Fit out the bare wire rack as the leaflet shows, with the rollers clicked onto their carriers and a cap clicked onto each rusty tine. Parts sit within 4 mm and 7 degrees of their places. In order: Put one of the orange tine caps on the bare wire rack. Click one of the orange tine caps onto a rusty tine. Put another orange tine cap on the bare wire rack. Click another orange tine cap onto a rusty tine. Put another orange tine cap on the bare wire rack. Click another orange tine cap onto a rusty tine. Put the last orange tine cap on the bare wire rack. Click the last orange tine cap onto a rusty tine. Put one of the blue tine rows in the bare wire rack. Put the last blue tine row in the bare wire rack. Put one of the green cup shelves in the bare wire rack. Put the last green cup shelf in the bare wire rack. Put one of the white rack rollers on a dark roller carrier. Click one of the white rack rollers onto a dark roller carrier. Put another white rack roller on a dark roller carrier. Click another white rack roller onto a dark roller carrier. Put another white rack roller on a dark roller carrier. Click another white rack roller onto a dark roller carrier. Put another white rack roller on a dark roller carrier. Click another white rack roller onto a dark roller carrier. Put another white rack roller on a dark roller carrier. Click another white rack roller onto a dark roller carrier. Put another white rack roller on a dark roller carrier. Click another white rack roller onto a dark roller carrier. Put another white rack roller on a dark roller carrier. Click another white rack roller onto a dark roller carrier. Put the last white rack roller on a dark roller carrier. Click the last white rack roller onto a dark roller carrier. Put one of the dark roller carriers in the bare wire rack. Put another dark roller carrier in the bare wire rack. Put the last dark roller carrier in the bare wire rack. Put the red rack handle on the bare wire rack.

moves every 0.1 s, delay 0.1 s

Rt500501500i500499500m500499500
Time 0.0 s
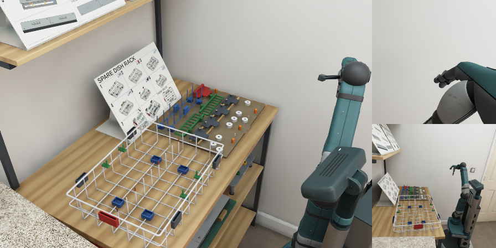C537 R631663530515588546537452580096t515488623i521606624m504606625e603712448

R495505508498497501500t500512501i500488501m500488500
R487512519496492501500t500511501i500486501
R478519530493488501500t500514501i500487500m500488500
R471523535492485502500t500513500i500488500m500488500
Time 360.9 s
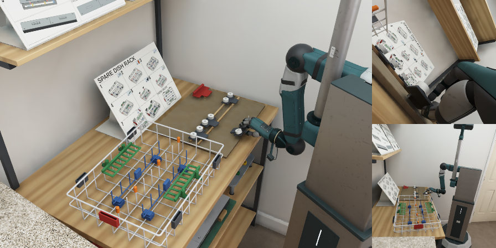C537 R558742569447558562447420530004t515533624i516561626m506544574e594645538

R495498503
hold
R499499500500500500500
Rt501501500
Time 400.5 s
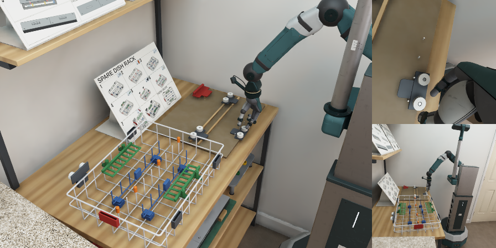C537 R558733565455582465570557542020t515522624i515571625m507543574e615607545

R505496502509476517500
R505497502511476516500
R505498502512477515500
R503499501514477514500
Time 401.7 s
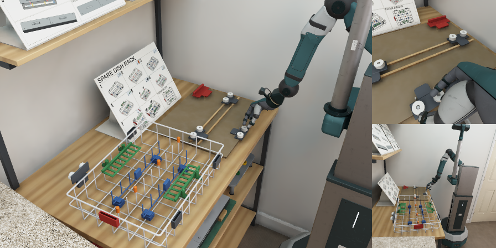C537 R561734566450578463479530593020t515522624i515571625m507543574e620601546

R501504499514488505500
R501503499514489506500
R501504499514489506500
R501504499515489505500
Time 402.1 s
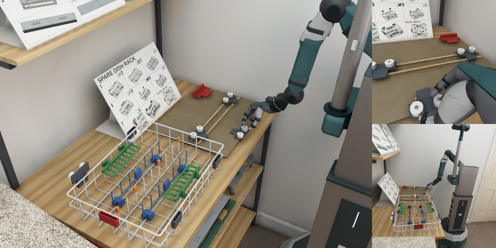C537 R562736566449581471462510592020t515522624i515571625m507543574e618605548

R501504498515490505500
R501504498515490505500
R501504498516491505500
R501504499516491505500
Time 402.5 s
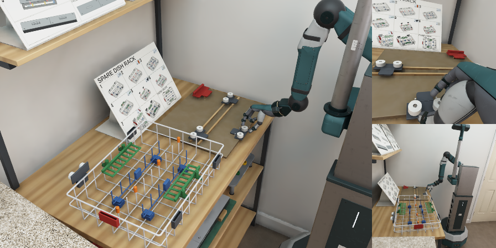C537 R562737566448583481449487585020t515522624i515571625m507543574e614611549

R501504499516492504500
R501504498517492504500
R501505498517492504500
R501505498517493504500
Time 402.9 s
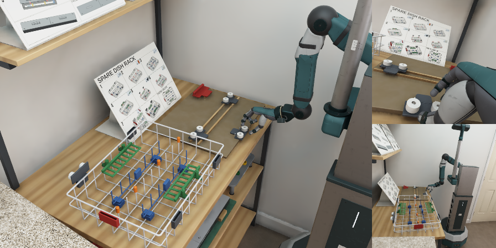C537 R562739566444583495441465572020t515522624i515571625m507543574e611617551

R501504498517493504500
R501504498518494505500
R501505498518494505500
R501505498518495504500
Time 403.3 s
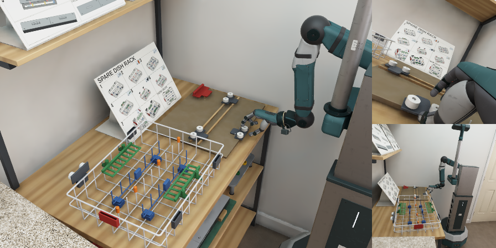C537 R562741566439579510437445555020t515522624i515571625m507543574e607626552

R501505498517496504500
R501504498516496503500
R501503499510498502500
hold
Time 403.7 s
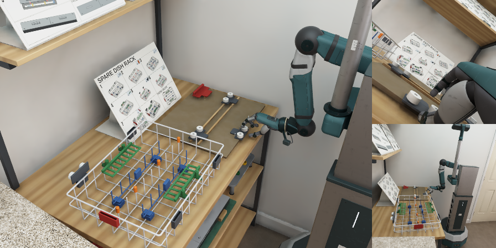C537 R563742566435572524437431537020t515522624i515571625m507543574e604636552

hold
R500500499500500500500
Rt500505500i500494500
Rt500502500i500498500
Rt500511498i501489498m500501498
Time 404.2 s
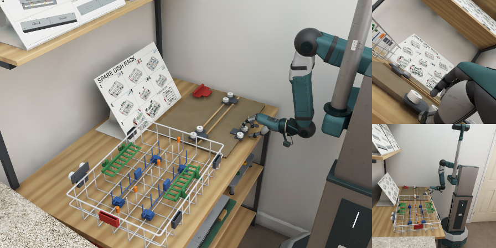C537 R563742566435572525438431536019t515523624i515570625m507543574e603637552

Rt500504500i500495500m500501500
hold
Rt500500501i500498501
Rt500502500i500498500
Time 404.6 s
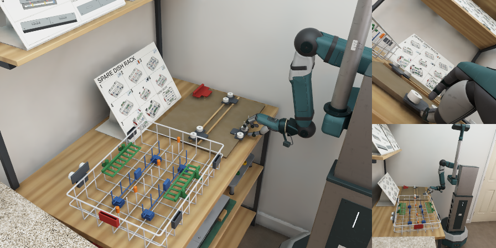C537 R563742566435572525438431536009t515529624i515563625m507544574e603637552

Ri500497499
Rt501513497i502487496m500500498
Rt500502500i500501500m499500500
Rt500506498i501495498m500500499
Rt499495502i499507502m500500501
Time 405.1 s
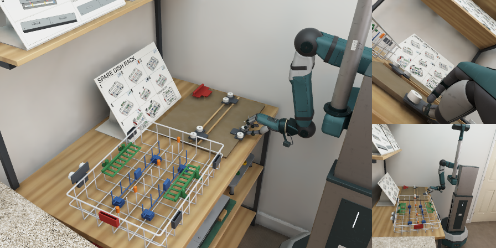C537 R563742566435572525438431536000t516536623i516557624m506544573e603637552

R500501500
R500505500
R499509500t500499500
R498511500
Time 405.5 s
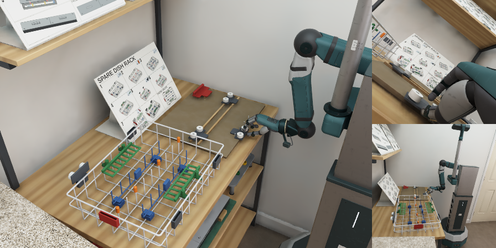C537 R563743566435572525438431536005t515532625i516561625m506544574e603638552

R497510500500500501500
R496506501
R495502502
R496500503t500498501
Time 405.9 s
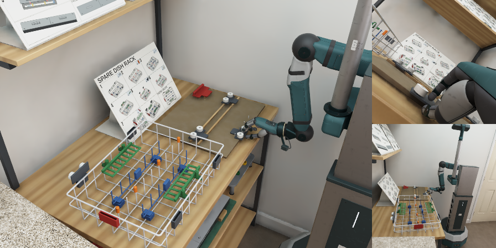C537 R561747566434571525438430536003t515534624i516561625m506544574e602642552

R497499502501500501500
R498498501501500502500t500497501
R499497501501500502500t499498500
R499497501501500502500
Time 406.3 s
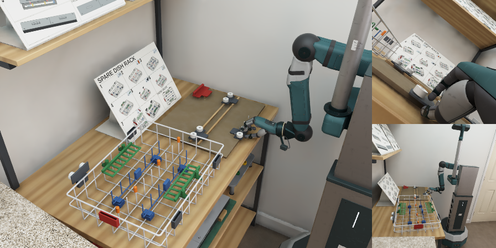C537 R560746567433570525439429535006t515531625i516561625m506544574e602642552

R499497500502500503500
R500497500502500503500t500502500
R500497500t500504500
R500497500501500502500
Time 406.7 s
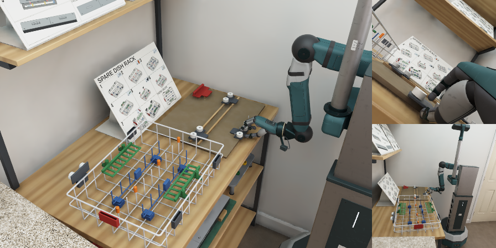C537 R560745567431567527442426534009t515529625i516561625m506544574e602643552

R500497500501500503500t500505499
R499498500502500503500t500505499
R500498500t500504499
R500497500501500502500
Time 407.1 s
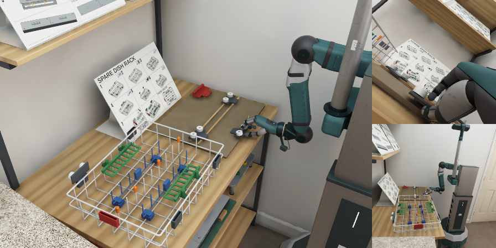C537 R560744567429564528444424532005t515533625i516561625m506544574e602644552

R500497500501500502500
R500498500501500502500
R500498500501500502500t500500499
R500497500502500503500
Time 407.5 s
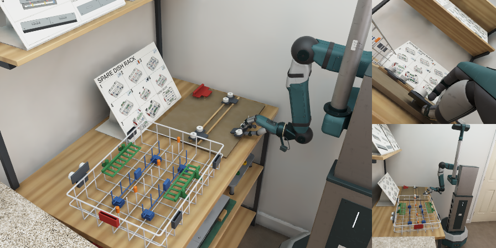C537 R560743567427562529446422531003t515534624i516561625m506544574e602645552

R499498501t500499500
R497500502t500498501
R495500503
R494499503
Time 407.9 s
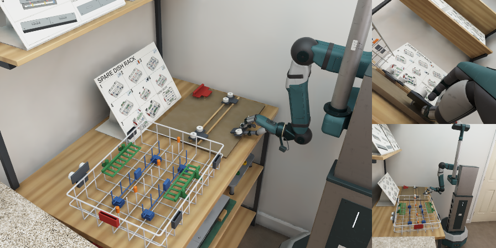C537 R559742568426560530448420530005t515532624i516561625m506544574e602646552

R495497503
hold
R499499501
hold
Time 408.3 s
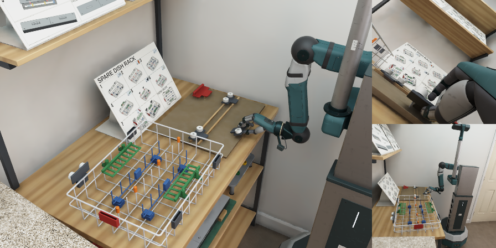C537 R557741568426560530448420530006t515532625i516561625m506544574e602645552

R500500500500500501500
hold
hold
hold
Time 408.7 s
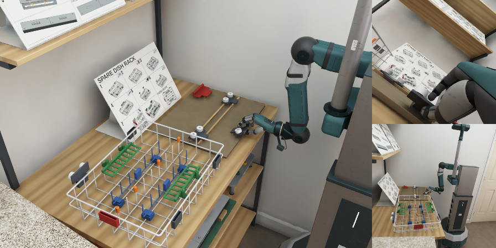C537 R557741568425559530448420530006t515532625i516561625m506544574e602645552

Rt500502500i500499500
Rt500506499i500496499
Rt501510497i501492497m500500497
Rt501514496i502488496
Rm500500497
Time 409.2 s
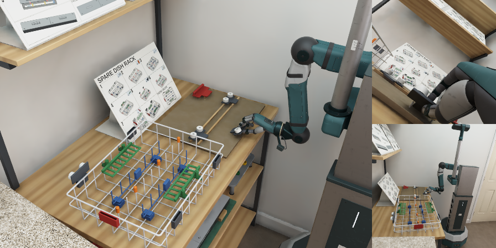C537 R557741568425559530448420530000t515536624i516557624m507544573e602645552

Rm500500497
Rm500500497
Rm500500497
Rt501507497m500500497
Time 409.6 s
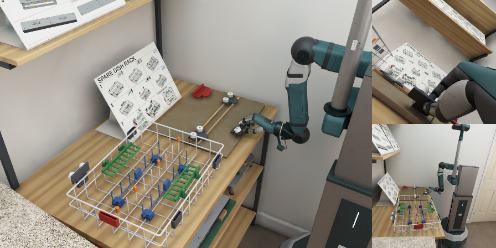C537 R557741568425559530448420530000t515539623i517555624m507544569e602645552

R500498500m500500497
R500490500t501508497i501492498m500500497
R501481500t501509497m500500497
R501476500i501492497m500500497
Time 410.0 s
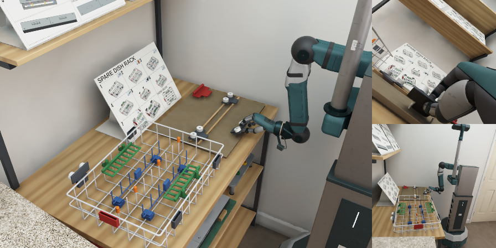C537 R557740569425559530448420530000t515539623i517555624m507544566e602644552

R500477500m500501498
R500485500t501510497
hold
hold
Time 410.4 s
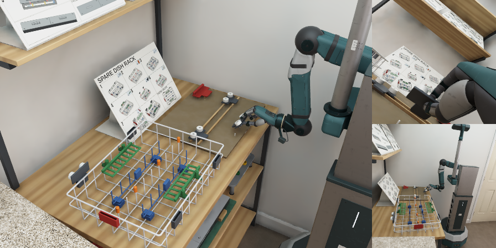C537 R557732569425560530448420530000t515539623i516554624m507545563e604635552

hold
R484494506497500495500
R467487513494500490500
R455481519492500487500
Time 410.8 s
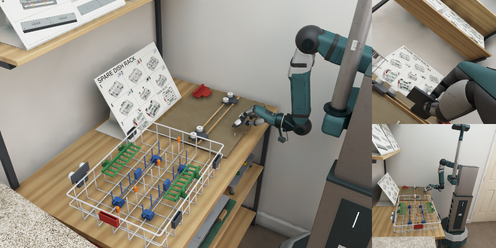C537 R555731569427562529446422531000t515540623i516555624m507545563e604633551

R451479520491500485500
R449478521490500484500
R449478521490500483500t501508497i501490496
R449478521490501484500
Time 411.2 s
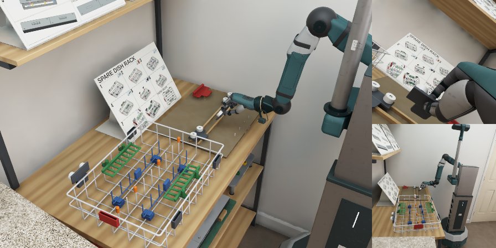C537 R536724577440578520433438540000t515540623i516555624m507545563e610616548

R448478522490501484500
R448478522490501484500
R448478522491501484500
R449479521491501484500
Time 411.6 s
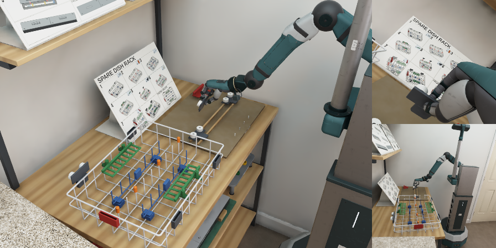C537 R515716586460591509421461548000t515540623i516555624m507545563e612612547

R450481520492501485500
R457484518493501487500
R465487514494501490500
R480491508497501494500
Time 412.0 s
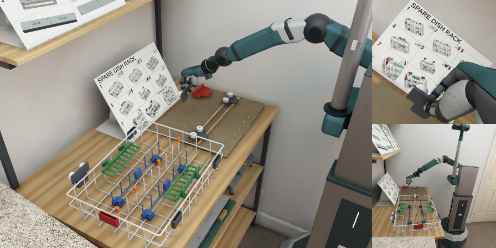C537 R496709593481598498416485552000t515540623i516555624m507545563e606626550

hold
hold
hold
hold
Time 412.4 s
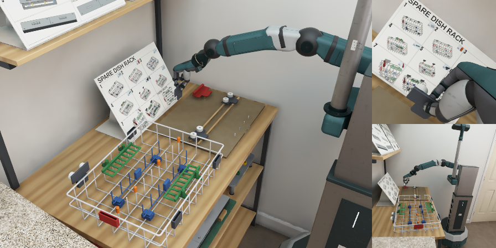C537 R491707595486599495416491553000t515540623i516555624m507545563e603636551

B494500494
B483500483
B469501469
R499500499 B457502456
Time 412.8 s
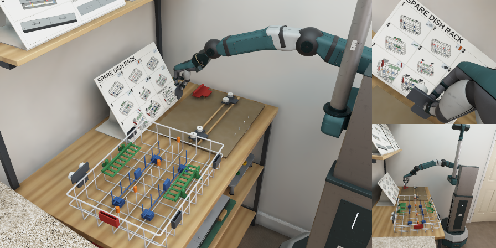C537 R492707597486599495417491555000t515540623i516555624m507545563e603636550

R500500501 B447503446
R501500501 B440503439
B435504435
R500500500 B433504432
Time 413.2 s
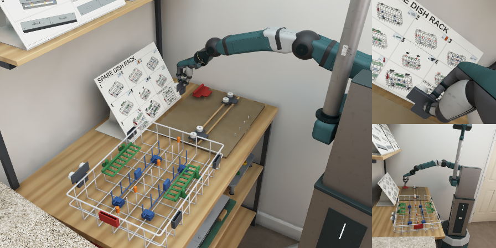C537 R495707605485599497426491566000t515540623i516555624m507545563e598636543

B433504433
B438504438
R500499500 B444503445
B454502455
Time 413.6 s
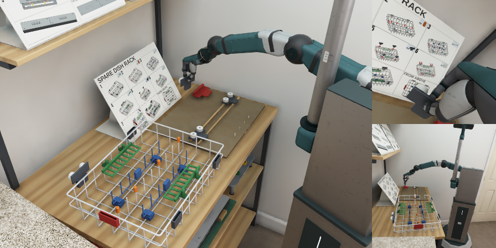C537 R501707616485599500440491579000t515540623i516555624m507545563e590636535

B466501467
R500500500 B479501479
R501500500 B492501494
R500500499 B499501508
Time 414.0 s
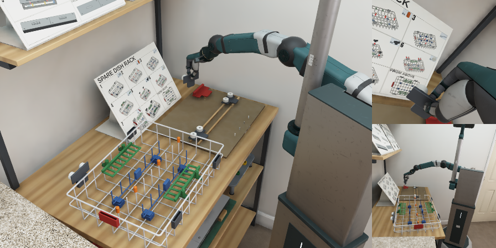C537 R504707620485599502448491585000t515540623i516555624m507545563e585636531

R500499499500500500500 B501501524
R499499499 B500501540
R497499498 B500501554
B500501565
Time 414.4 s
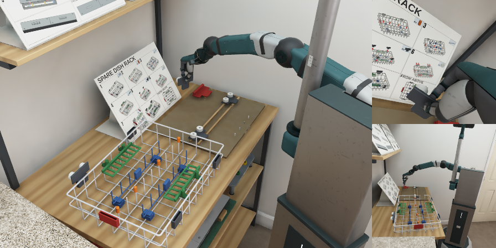C537 R494707613485599501443491582000t515540623i516555624m507545563e580636528

R500500499 B500500572
B500500577
B500500576
B500500573
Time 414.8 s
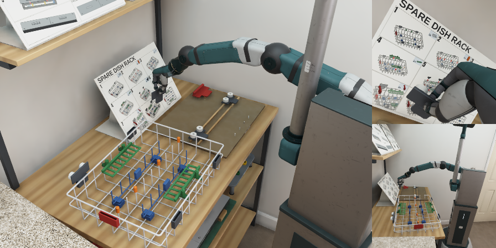C537 R466707583485599497428491569000t515540623i516555624m507545563e567636518

R501499500 B500500566
R501499500500500500500 B500500557
B500500544
R501499501 B500500529
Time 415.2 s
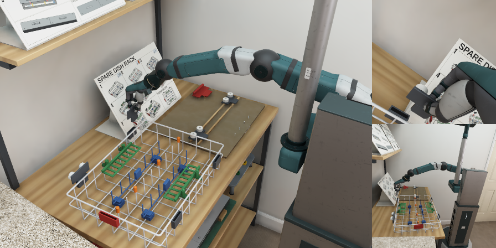C537 R445707551486599495416491554000t515540623i516555624m507545563e557636506

B500500513
R501499502
hold
hold
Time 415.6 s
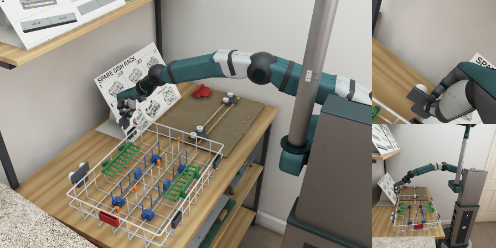C537 R441707542486599494413491549000t515540623i516555624m507545563e555636502

hold
R505500508500501500500
R509502515499503499500
R509508514
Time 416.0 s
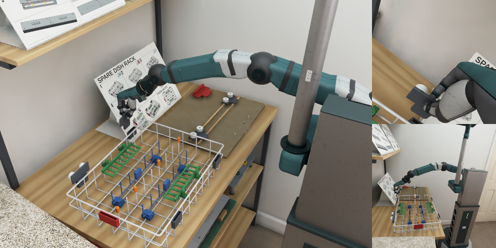C537 R441707542486599494413491549000t515540623i516555624m507545563e555636503

R506513508
R502510503
R501504501500500500500
hold
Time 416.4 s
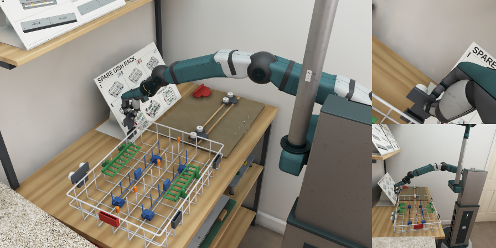C537 R444711547487599494415492552000t515540623i516555624m507545563e555637505

hold
R501503499t502508497i502490496
R502507499500500501500
R502509499
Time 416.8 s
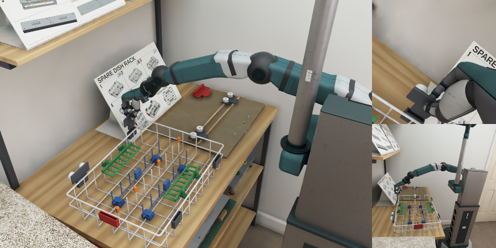C537 R444712547487599494415492552000t515540623i516555624m507545563e555637505

R501507499
R501507499
R500507500
R500508500
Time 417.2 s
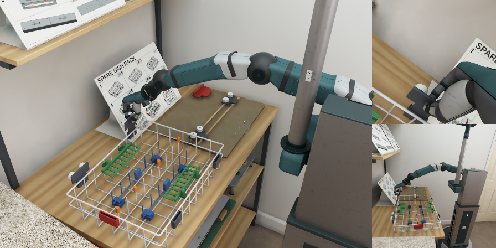C537 R445715547486599494415491552000t516539623i517554624m507545563e555638505

R500508500
R500507500
R500507500
R501505500
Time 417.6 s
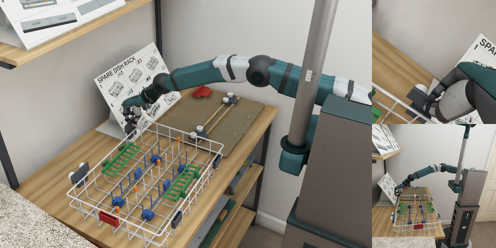C537 R444718547486599494415491552000t516539623i517554624m507545563e555640505

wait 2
Rt501506498i501493497
Rt500502499i500497499
Rt500499500i500501500
Rt500497500i500503500
Rt500496500i500503500
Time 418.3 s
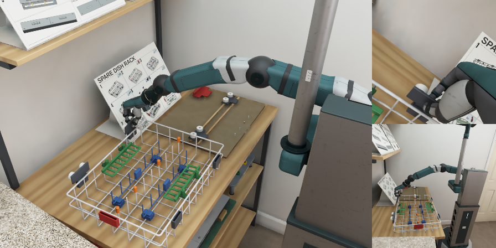C537 R445720547486599494415491552000t516539623i517556624m507545563e555641505

R500500500t500497500
hold
hold
hold
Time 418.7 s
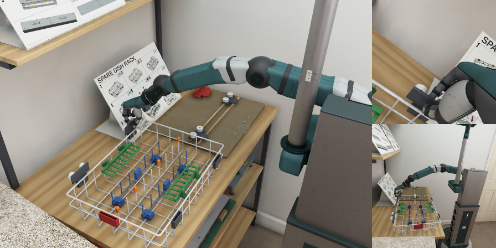C537 R445720547486599494415491552001t516535623i517559624m507545563e555641505

hold
R498491501t500488501i499511501m500500503
R495483502t500487501i499513501m500498507
R495476503m500497506
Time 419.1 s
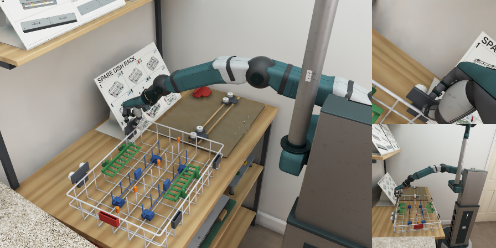C537 R444719547486599494415492552005t516533623i516561625m507545563e555641505

R499475506500501500500t500495500m499499507
R510483519500503500500m499500505
R521495533499506499500t500498500
R529504543499508499500
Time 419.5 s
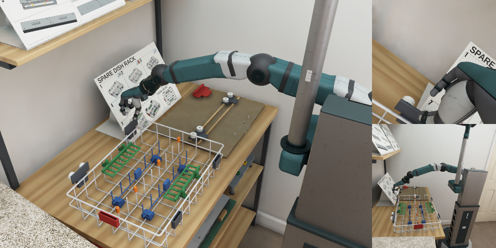C537 R444710550486599494416491554020t516523624i516572625m506543572e556638506

R533508545499508499500
R536510545500508499500m500500501
R537510544500508499500
R538510544499509499500
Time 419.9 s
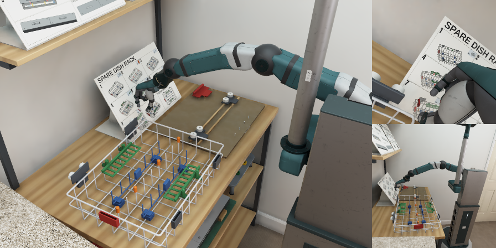C537 R457713568487599494422493563021t515521624i516572625m506543573e561634514

R539510543499509500500
R541511541499509500500
R542510540499509499500
R543510539499508499500
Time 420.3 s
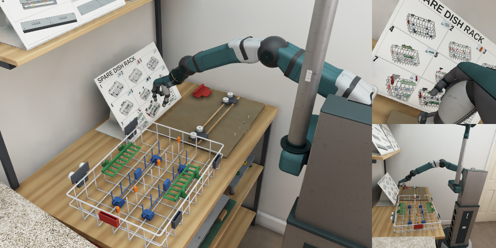C537 R471717583486599495430494571021t515521624i516572625m506543574e567631521

R545510538499508499500
R546511536499509499500
R547510535499509499500
R548510533499509500500
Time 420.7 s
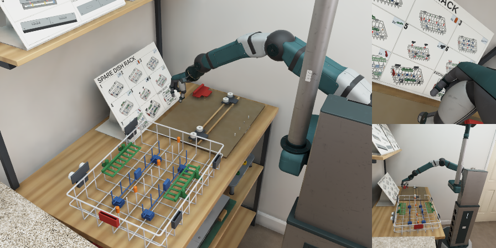C537 R490721600487599495440496580021t515521624i516572625m506543574e574629528

R548510532499509500500
R549511530499509499500
R551511529499509499500
R552511527499509499500
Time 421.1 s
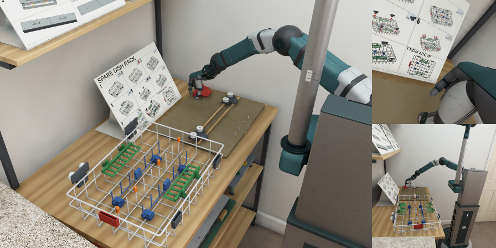C537 R510726613487599495451498587021t515521624i516572625m506543574e581628534

R553511525499509500500
R552511523499509500500
R551510521499508500500
R545509517499507499500
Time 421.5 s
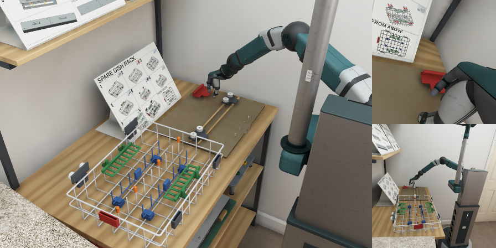C537 R531730623486599496463499593021t515521624i516572625m506543574e589627540

R537507513499506499500
R522504508500504500500
hold
R502500501
